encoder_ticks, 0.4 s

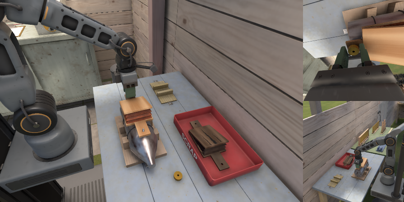R joints -9 -4 127 0 56 -171, 375 50 165, 0 0 -100, 0 -100 0, 32. Torso joints 429. Camera 290 -488 564, 24 73 -64, 95 -32 -1
1947,2008,3492,2049,2690,100,32,429

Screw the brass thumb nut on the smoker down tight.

1947,2008,3492,2049,2690,99,0,429
